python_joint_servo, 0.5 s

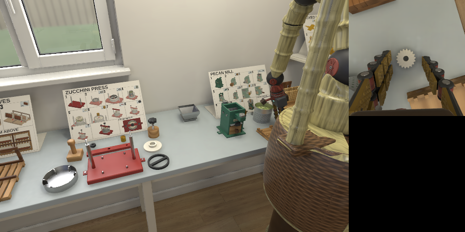R joints 12 22 58 86 -58 23 144, 462 -184 44, -5 -32 -94, -98 18 0, 52. Torso joints 414. Base. Camera -458 631 690, 86 -18 -48, -22 -98 -4
arm.servo_j([0.210, 0.391, 1.006, 1.505, -1.011, 0.398, 2.511])
arm.gripper.move(0.052)
torso.move(0.414)
base.move(0.000, 0.000, 0.000)

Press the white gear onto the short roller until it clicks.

arm.servo_j([0.222, 0.410, 1.041, 1.461, -1.049, 0.388, 2.538])
